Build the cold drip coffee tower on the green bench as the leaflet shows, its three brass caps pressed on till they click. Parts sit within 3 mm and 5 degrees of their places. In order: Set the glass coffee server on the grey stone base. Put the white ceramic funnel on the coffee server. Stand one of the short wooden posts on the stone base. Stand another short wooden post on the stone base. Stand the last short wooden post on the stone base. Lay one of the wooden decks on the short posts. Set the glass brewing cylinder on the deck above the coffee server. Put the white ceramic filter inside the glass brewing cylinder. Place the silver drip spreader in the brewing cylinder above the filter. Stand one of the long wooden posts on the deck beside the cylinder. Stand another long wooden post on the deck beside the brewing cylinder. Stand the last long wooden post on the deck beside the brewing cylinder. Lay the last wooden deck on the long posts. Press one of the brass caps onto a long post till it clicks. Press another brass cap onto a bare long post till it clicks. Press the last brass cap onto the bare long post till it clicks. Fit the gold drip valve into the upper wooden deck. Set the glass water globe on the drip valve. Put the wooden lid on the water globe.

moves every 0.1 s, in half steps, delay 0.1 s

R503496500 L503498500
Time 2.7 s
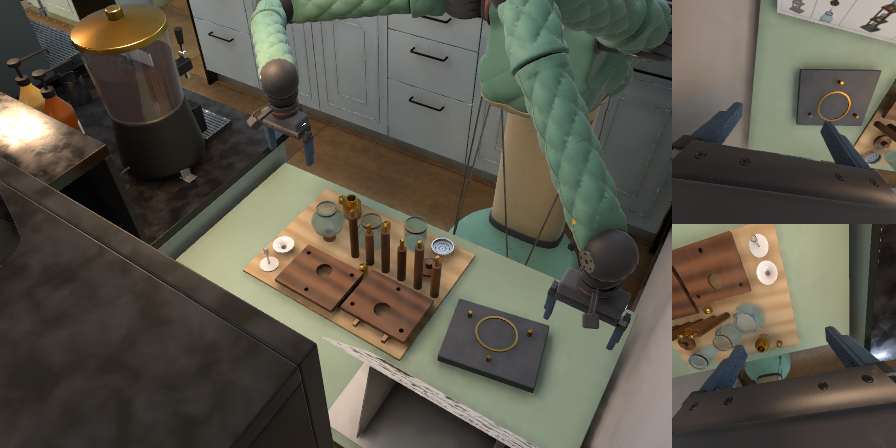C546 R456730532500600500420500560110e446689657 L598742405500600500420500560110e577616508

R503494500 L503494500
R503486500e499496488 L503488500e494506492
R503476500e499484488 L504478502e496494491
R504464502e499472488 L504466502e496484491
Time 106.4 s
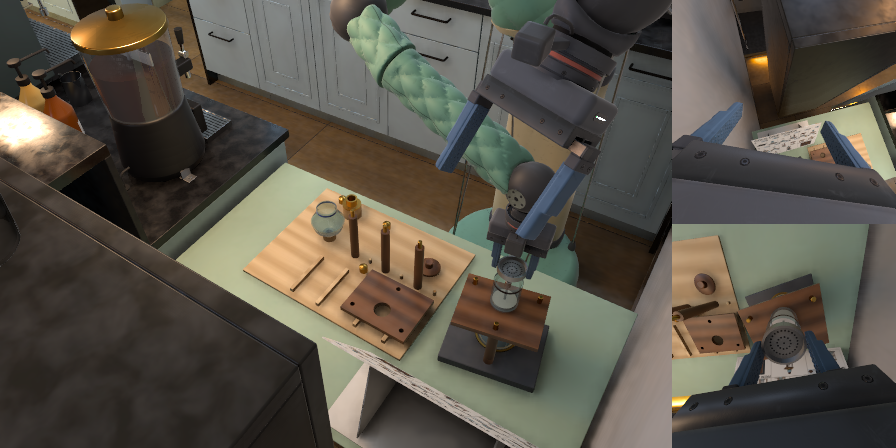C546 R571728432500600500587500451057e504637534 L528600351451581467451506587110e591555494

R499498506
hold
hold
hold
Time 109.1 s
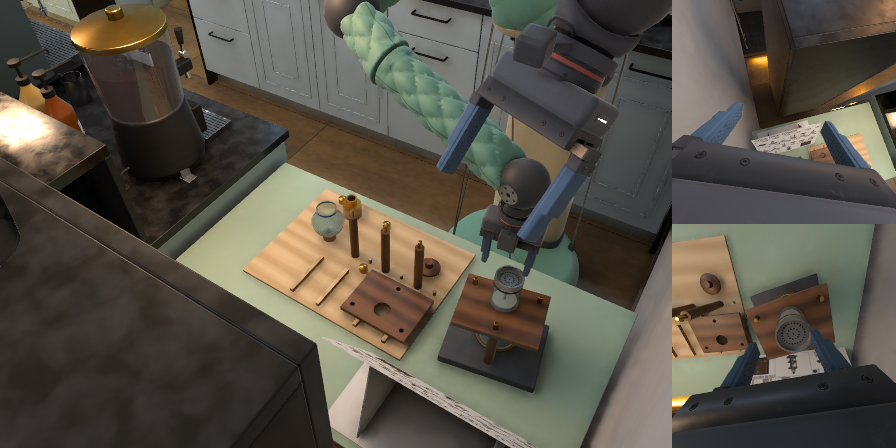C546 R564726438500600500587500451055e494633541 L528600351451581467451505587110e591554494

R422508580500500500492
R422514580
R424518579502500499492
R427524577
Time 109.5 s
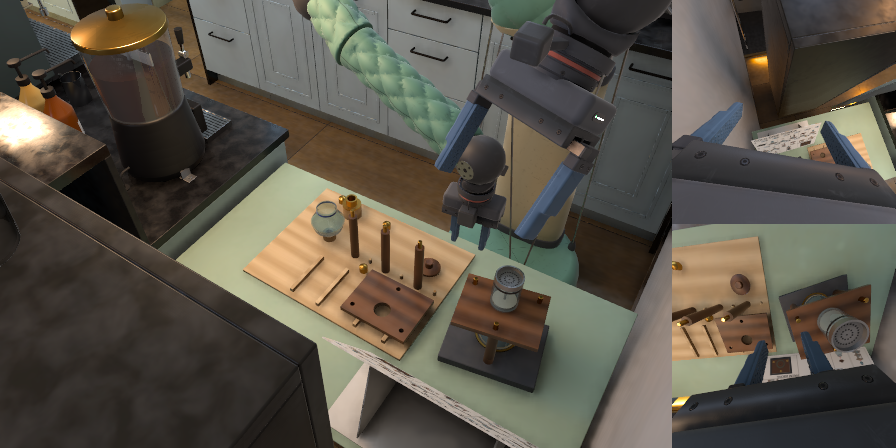C546 R548728454500600499587500451039e479632556 L527600351451581467451506587110e591555494

R434528572
R437536567e463518551
R453540551
R470542534
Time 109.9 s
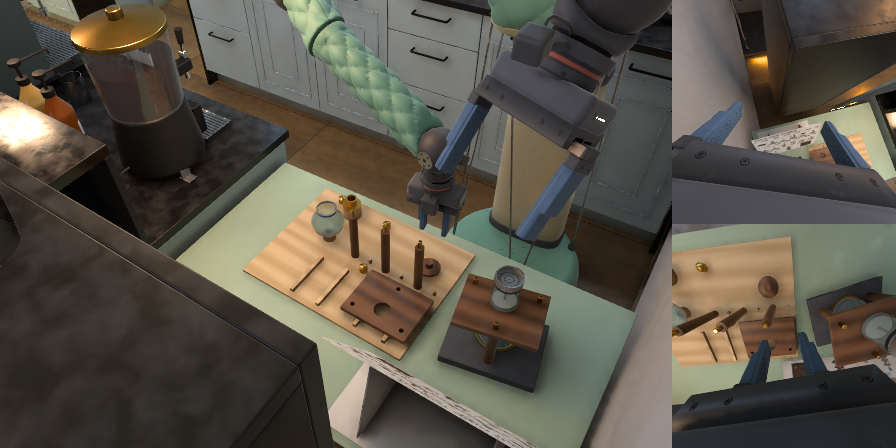C546 R534735468500600500587500451039e469634569 L527600351451581467451506587110e591555494

R486536518
R497518507
hold
hold
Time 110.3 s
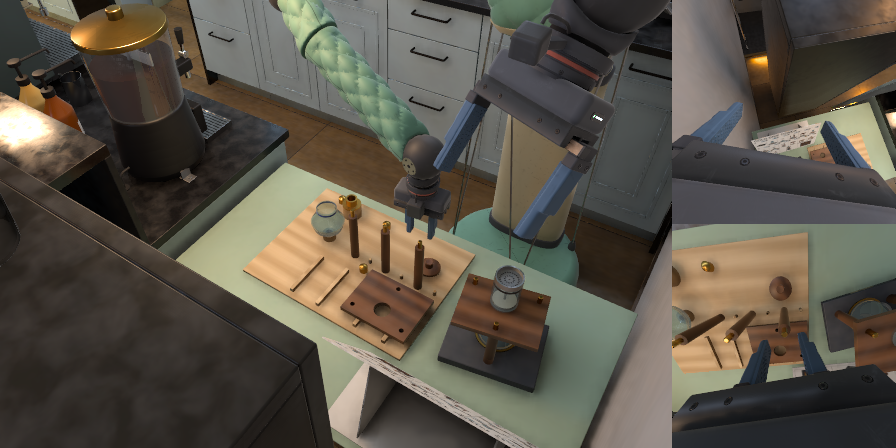C546 R530742472500600500587500451039e468637571 L527600351451581467451506587110e591555494

hold
R501496502
R501500502
R500514500
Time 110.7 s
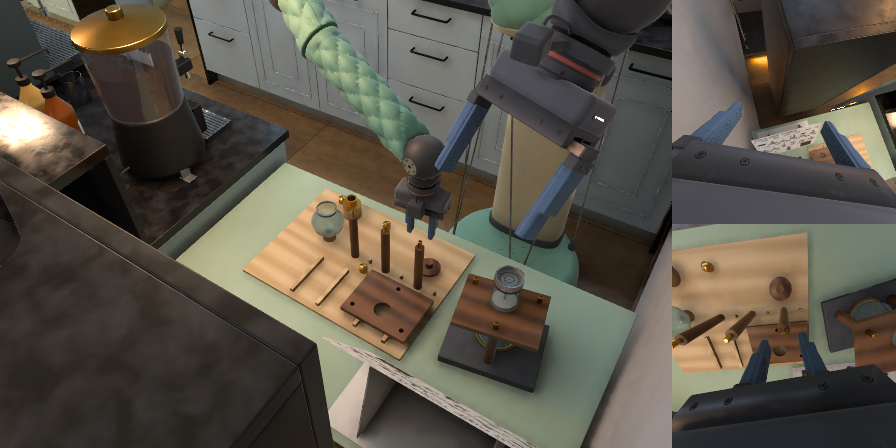C546 R531741472500600500587500451039e468637571 L527600351451581467451506587110e591555494

R501532502
R501542502
R503544500
R503542500
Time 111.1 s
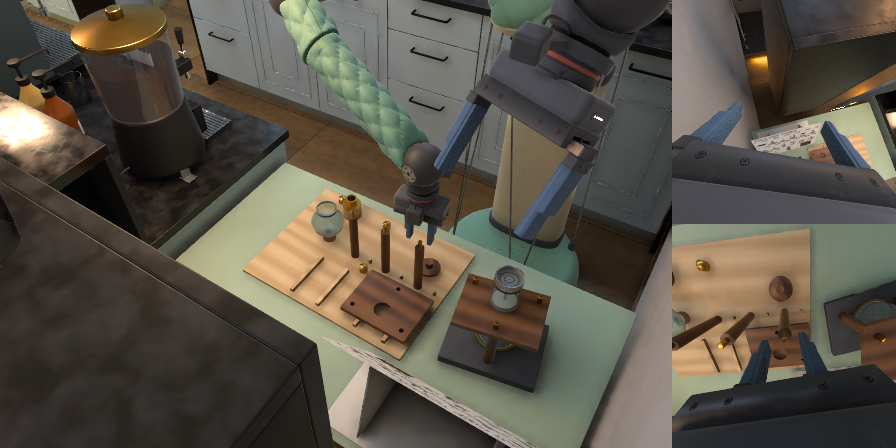C546 R530749472500600500587500451039e469642570 L527600351451581467451506587110e591555494

R502542503
R502536503
R501524502
R501514502
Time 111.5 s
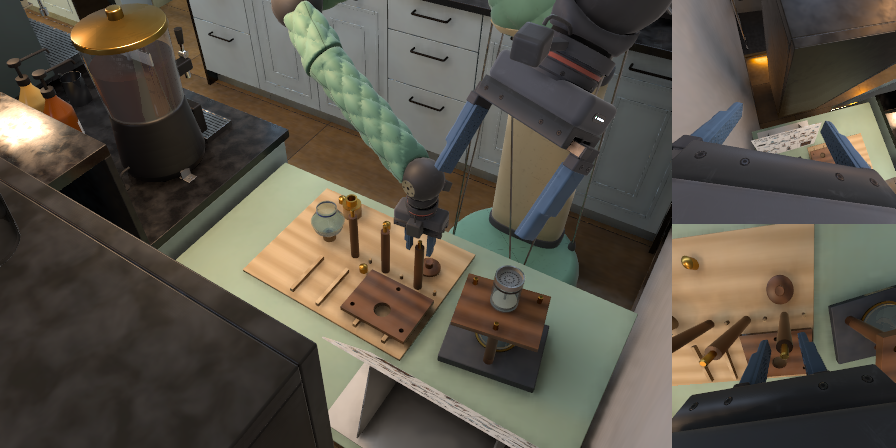C546 R530757471500600500587500451039e471647569 L527600351451581467451506587110e591555494

hold
hold
R503496500498500501461
hold
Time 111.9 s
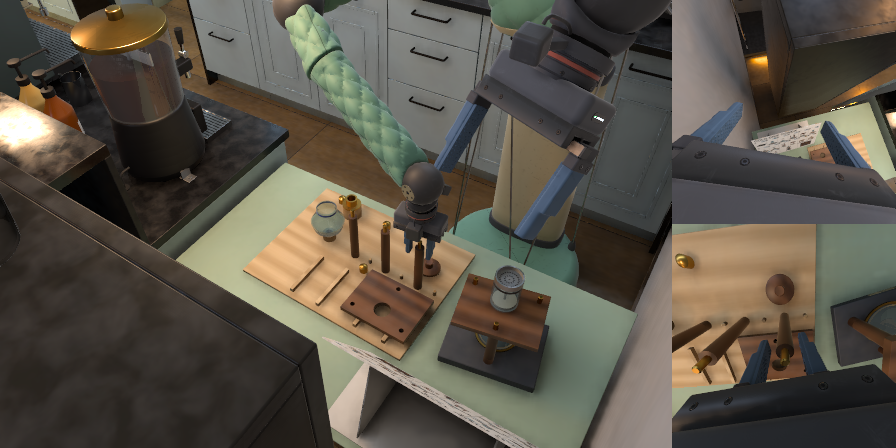C546 R530759471500600500587500451039e471647569 L527600351451581467451506587110e591555494

hold
hold
hold
hold
R502472503
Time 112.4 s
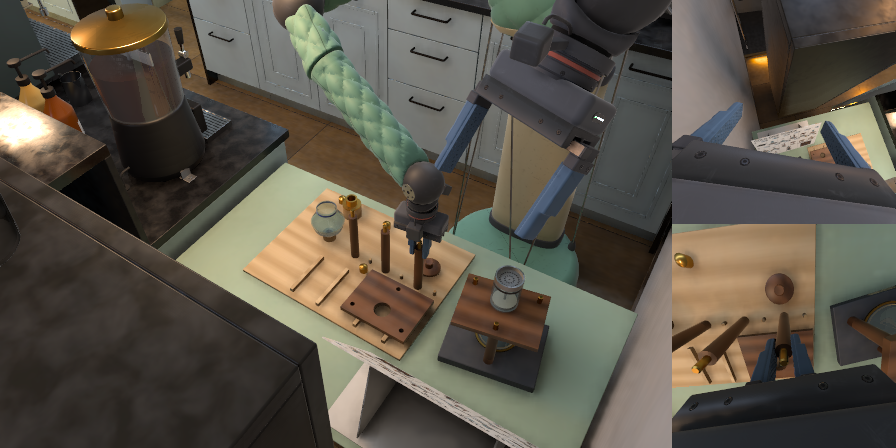C546 R530759471500600500587500451020e471647569 L527600351451581467451506587110e591555494

R504446502e501480492
R512426496e500464490
R524420493
R546414482
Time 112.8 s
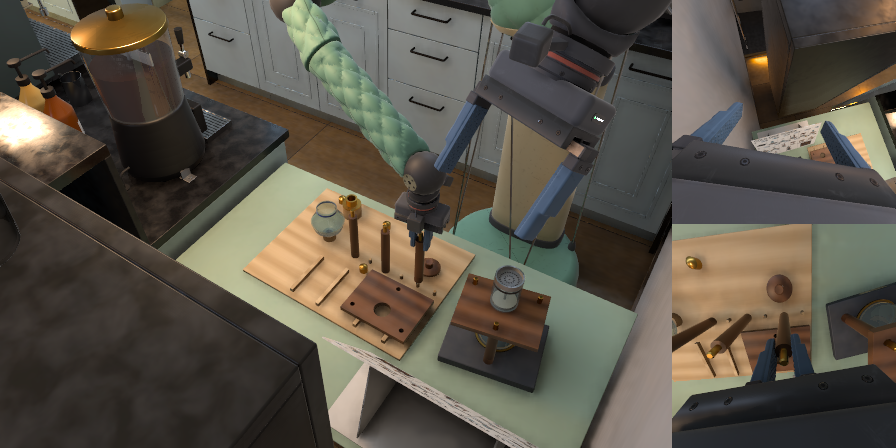C546 R532748471500600499587500451020e470639569 L527600351451581467451506587110e591555494

R565414473
R578420469
R583424465
R586430466e549480438
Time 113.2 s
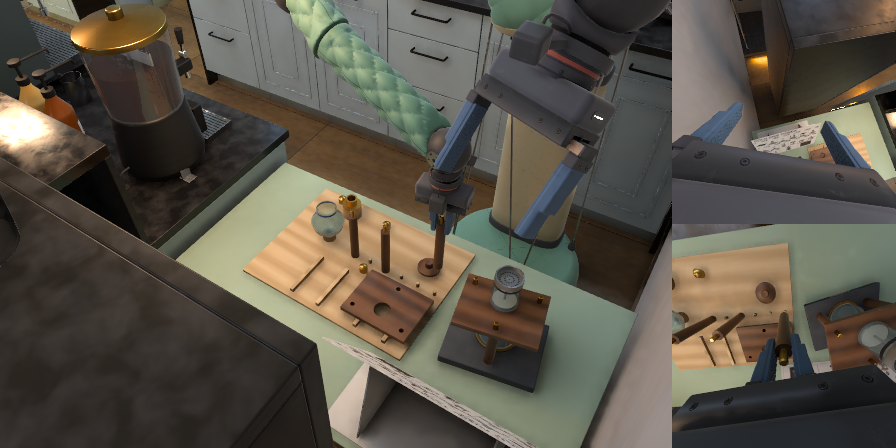C546 R545731465500600500587500451020e475632560 L527600351451581467451506587110e591555494

R588428464e552478438
R586430466e555482439
R586434465e557482439
R585436461
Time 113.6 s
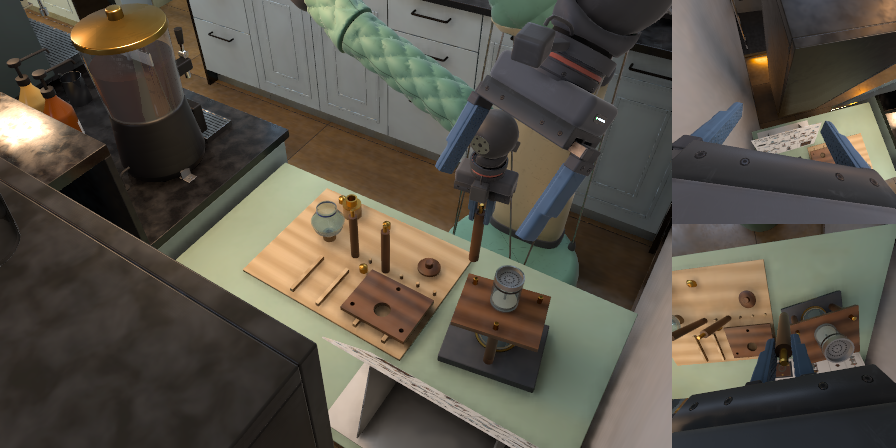C546 R563717457500600500587500451020e486625548 L528601351451581467451506587110e591555494

R585438454
R577448440
R568462429
R556484420
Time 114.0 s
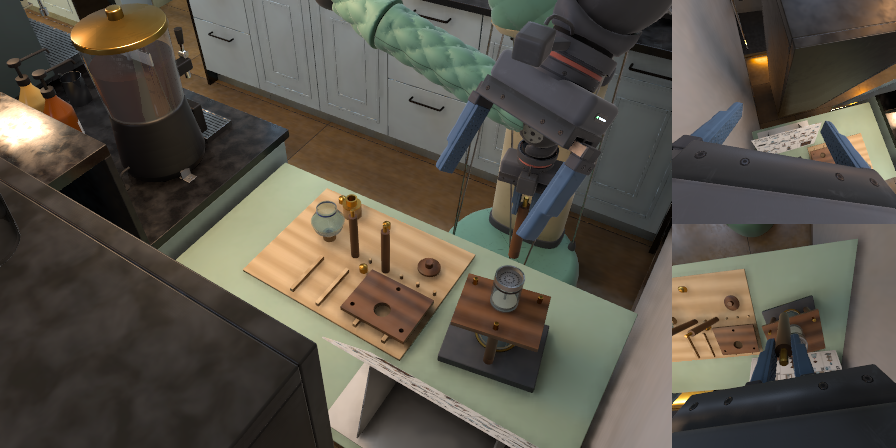C546 R581705446500600500587500451020e500622536 L528600351451581467451506587110e591555494

R543506423
R526528444
R511538470
R500528493
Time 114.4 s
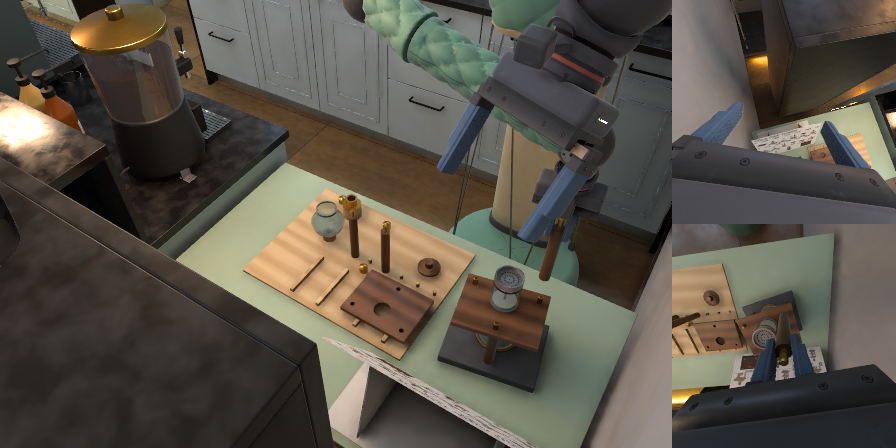C546 R589708431500600500587500451020e512626528 L528601350451581467451505587110e591555494

hold
hold
hold
R500518503
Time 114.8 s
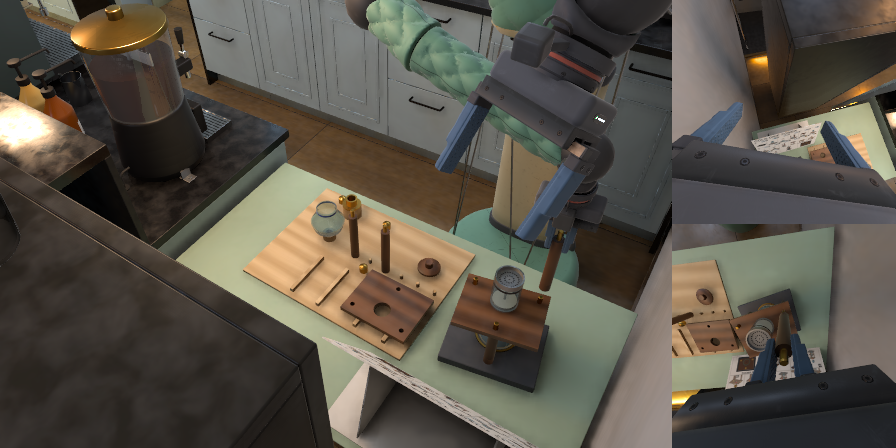C546 R589711431500600500587500451020e512627528 L527600351451581467451506587110e591555494

R498538501
R498538501
R500524503
R501520504
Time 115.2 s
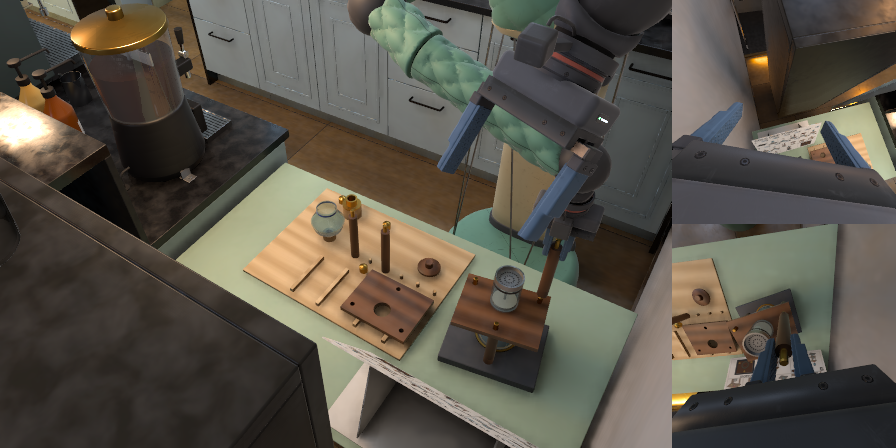C546 R589717430500600500587500451020e513631528 L528601350451581467451505587110e591555494

R500518507
R499518506
R501518504
R501512502
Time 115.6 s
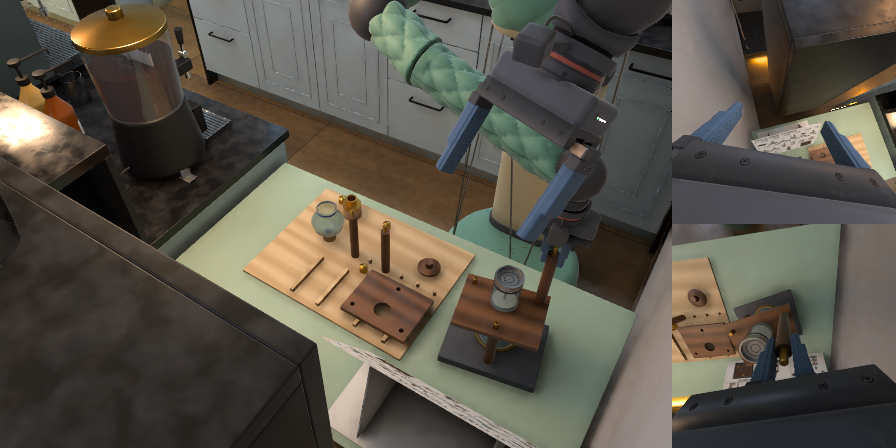C546 R588723431500600500587500451020e513634528 L528600351451581467451506587110e591555494

hold
R500498503
hold
R500498503500500500518
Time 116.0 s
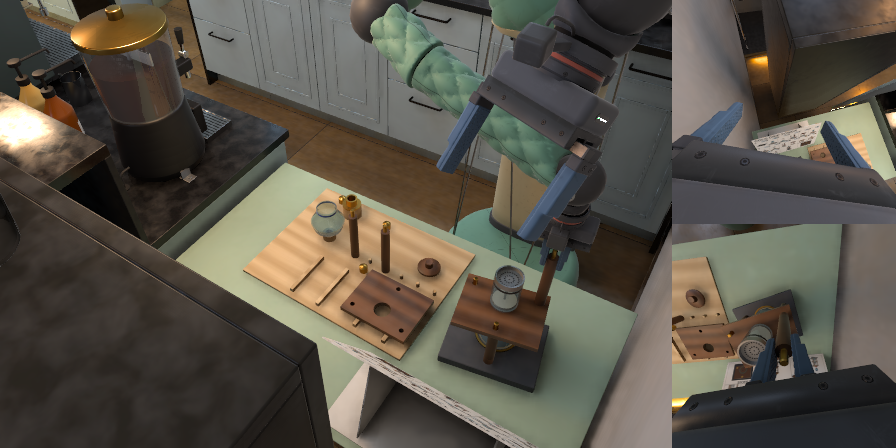C546 R589724431500600500587500451020e514634527 L528601351451581467451506587110e591555494

hold
hold
hold
R501492504
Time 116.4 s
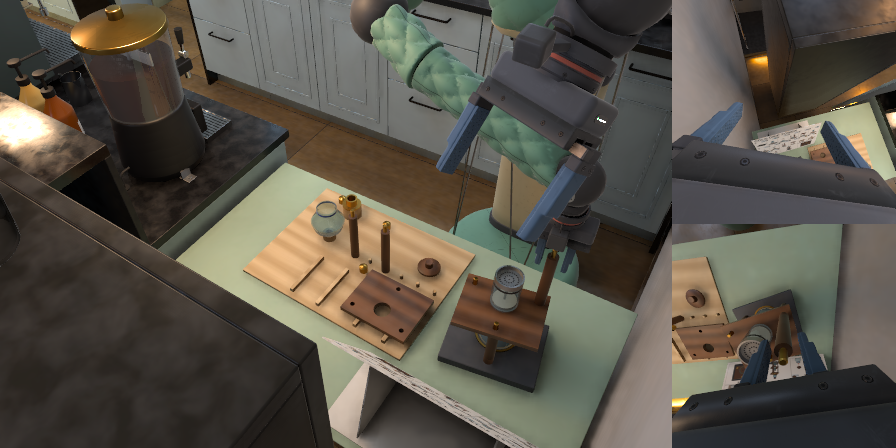C546 R589724430500600500587500451038e514635527 L528601351451581467451506587110e591555494

R501468504
R498442504
R491420509
R480418520
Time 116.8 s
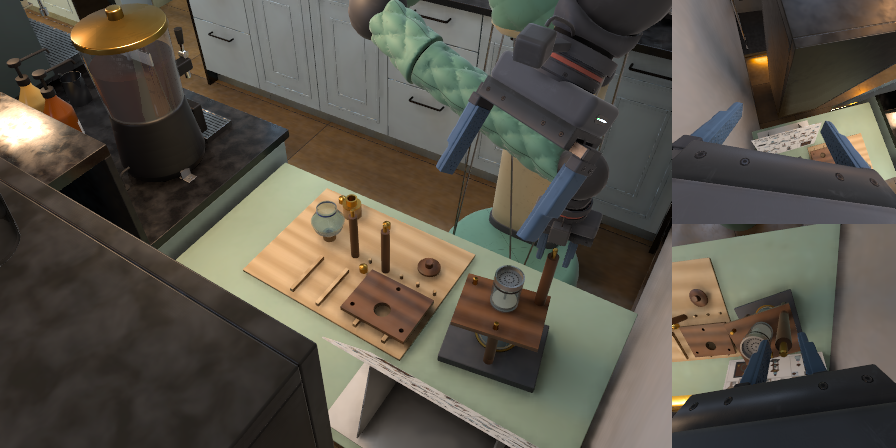C546 R588716431500600500587500451038e512629528 L528600351451581467451506587110e591555494

R449446539
R423482558
R408510568e425504554
R410522567 Le506534461
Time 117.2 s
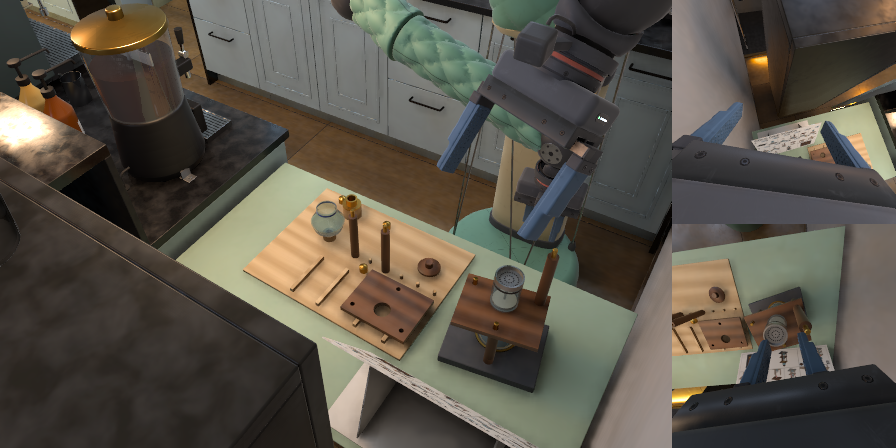C546 R576708439500600500587500451038e497624538 L528600351451581467451506587110e591556494

R410528567
R414530566
R416534568
R414532566
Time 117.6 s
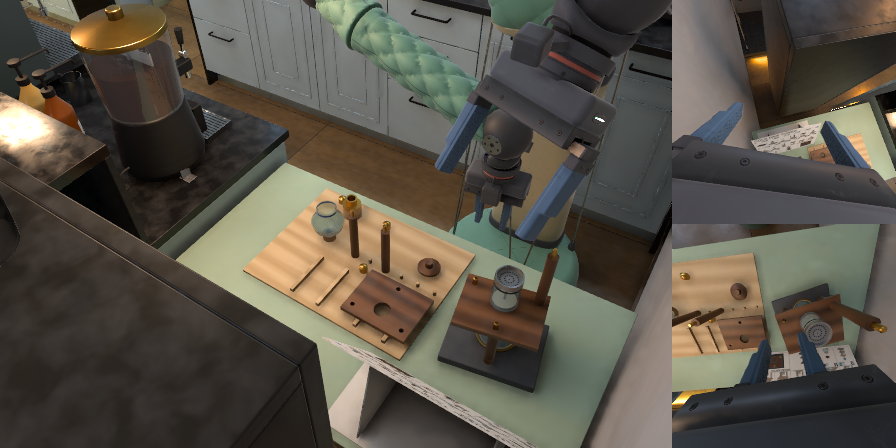C546 R557715453500600500587500451038e482625552 L528601351451581467451506587110e591555494

R413532564
R412532566
R412532566
R414532566
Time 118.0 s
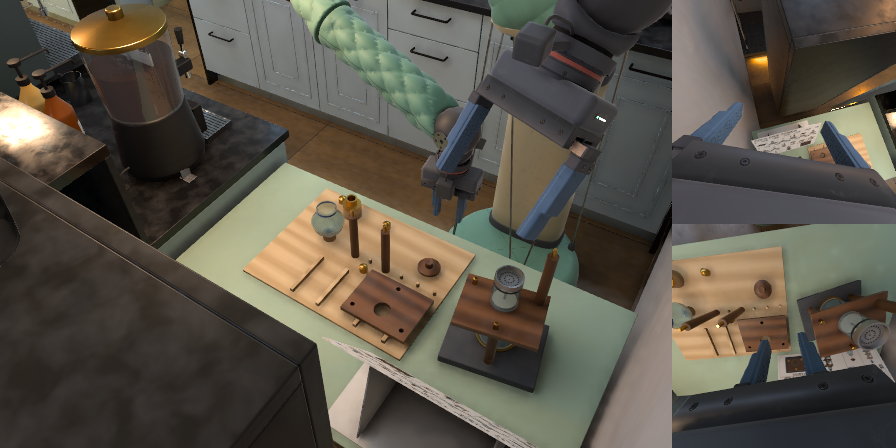C546 R538722466500600500587500451038e469628568 L527600351451581467451506587110e591555494

R415536563
R420538560e465522562
R426544555e472524554
R438546547e480528544
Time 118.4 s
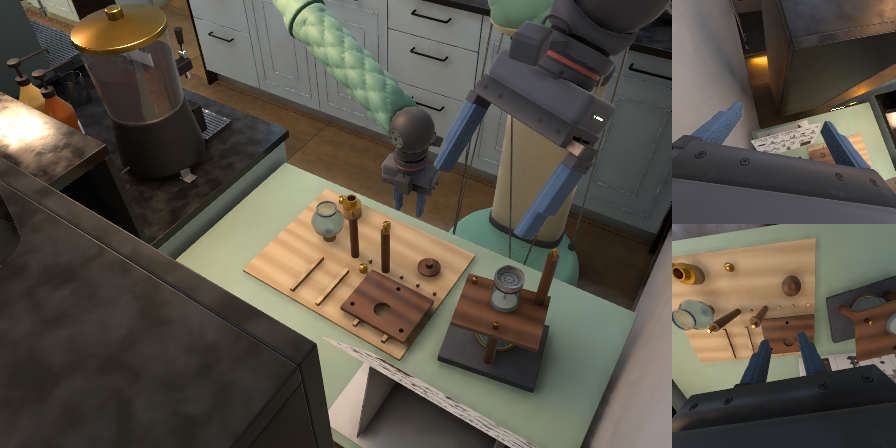C546 R520730479500600500587500451038e460631584 L527600351451581467451506587110e591555494

R458550535e490534527
R478548521e501534504
R493528507
hold
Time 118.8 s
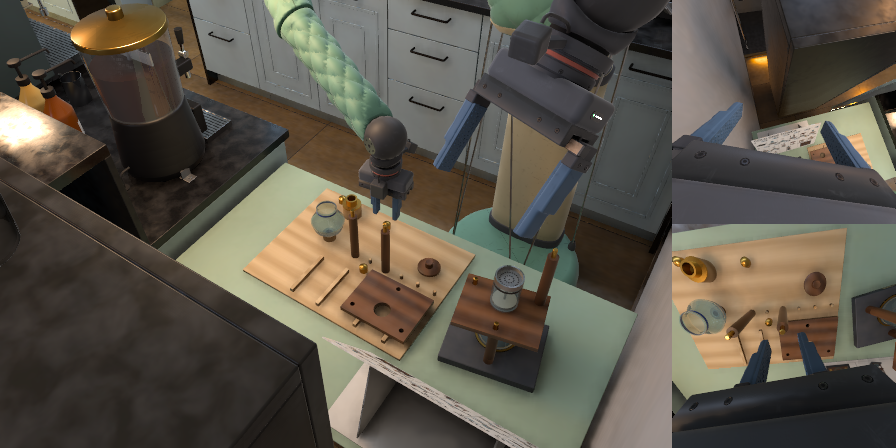C546 R512740485500600500587500451038e458635589 L527600351451581467451506587110e591555493

hold
hold
hold
hold
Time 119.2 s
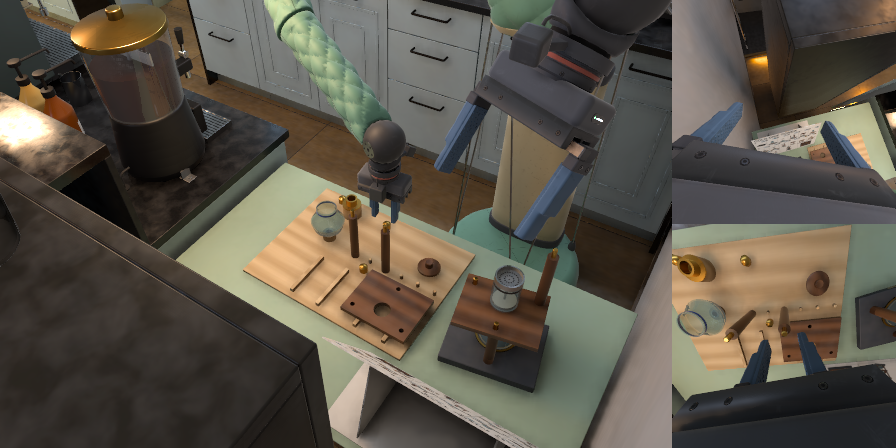C546 R511741485500600500587500451038e458635589 L527600351451581467451506587110e591555494

hold
R504496499
hold
hold
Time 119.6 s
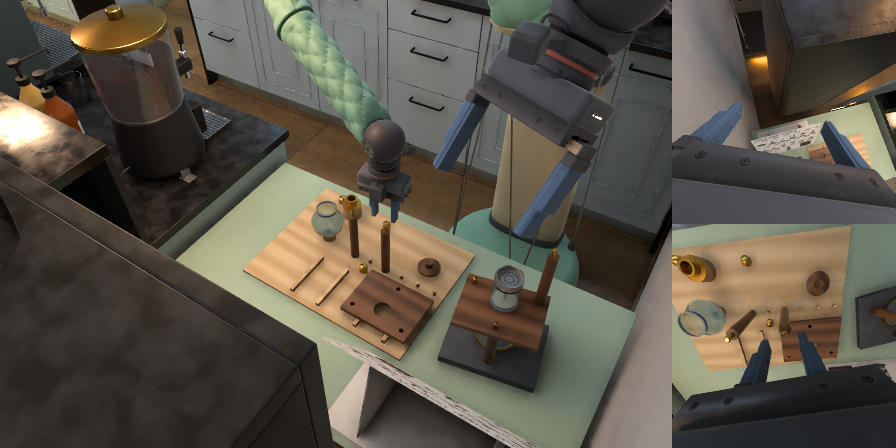C546 R511741485500600500587500451038e458635589 L527600351451581467451506587110e591555493

hold
hold
R503516500
R503534500
